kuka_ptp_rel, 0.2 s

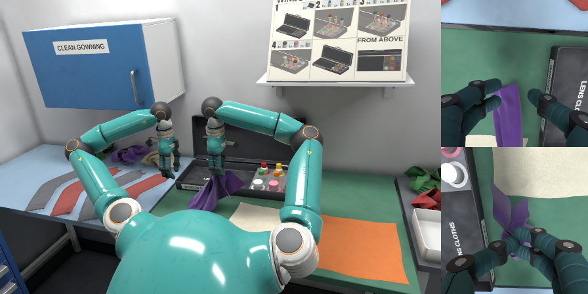R joints 150 37 -66 92 113 -105 -86, 415 57 165, 8 1 -100, -100 1 -8, 0, tips 0 -4 142, 12 7 145, -12 6 144. L joints 150 91 -78 117 -59 104 62, 419 246 142, 4 -1 -100, 100 -1 4, 31, tips 0 24 146, 12 -23 147, -12 -23 147. Torso joints 264. Base. Camera -480 -303 698, 85 33 -42, 33 -94 -8

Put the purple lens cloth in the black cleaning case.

L: PTP_REL {A1 -0.43, A2 -0.33, A3 -0.19, A4 0.03, A5 -0.01, A6 -0.14, A7 0.13}
L: GRIP(38.9)
L: SET_thumb({thumb_x 0.0, thumb_y 3.3, thumb_z -0.7})
L: SET_index({index_x 0.0, index_y -1.2, index_z -0.4})
L: SET_middle({middle_x 0.0, middle_y -2.3, middle_z -0.9})
